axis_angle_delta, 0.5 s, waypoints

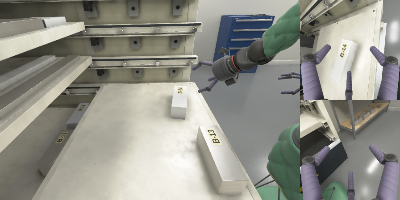R 461 -31 33, 60 69 -40, 80 -50 33, 102. L 315 448 118, 56 53 -64, 50 -83 -24, 102. Camera -311 659 402, 86 1 -52, 0 -100 -2

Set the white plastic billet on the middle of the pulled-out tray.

right position: 0.0 0.1 0.0; rotation: -0.56 -0.79 -0.24 0.1; gripper: 10.2
left position: -3.7 9.4 0.0; rotation: -0.35 0.46 -0.82 37.2
